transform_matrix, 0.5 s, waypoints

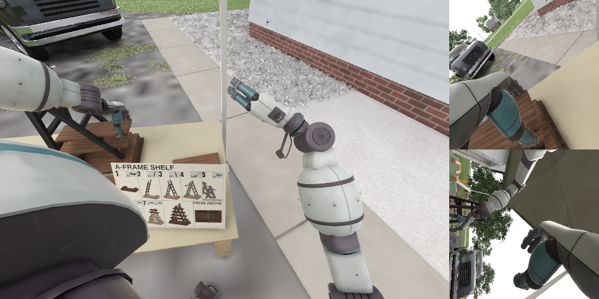R 588 256 1189, 48 88 -3, -65 38 66, 64, tips 21 16 153, 34 100 154, 9 100 154. L 387 784 935, -9 9 -99, -73 -68 0, 102, tips 22 1 153, 30 -121 155, 6 -122 154. Base. Head 34 50. Camera 160 42 1474, 53 35 -77, 55 -83 0
right matrix: -0.594 -0.645 0.481 0.588 0.297 0.379 0.876 0.256 -0.748 0.663 -0.033 1.189; gripper: 0.064; thumb: 0.021 0.016 0.153; index: 0.034 0.100 0.154; middle: 0.009 0.100 0.154
left matrix: 0.678 -0.729 -0.090 0.387 -0.723 -0.684 0.093 0.784 -0.130 0.002 -0.992 0.935; gripper: 0.102; thumb: 0.022 0.001 0.153; index: 0.030 -0.121 0.155; middle: 0.006 -0.122 0.154
base: 0.000 0.000 0.000
head: 0.585 0.874

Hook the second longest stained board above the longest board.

right matrix: -0.594 -0.645 0.481 0.588 0.297 0.379 0.876 0.256 -0.748 0.663 -0.034 1.189; thumb: 0.021 0.015 0.153; middle: 0.009 0.099 0.154
left matrix: 0.675 -0.725 -0.137 0.361 -0.711 -0.689 0.140 0.814 -0.196 0.003 -0.981 0.930; gripper: 0.087; thumb: 0.022 -0.028 0.153; index: 0.030 -0.101 0.157; middle: 0.006 -0.112 0.154
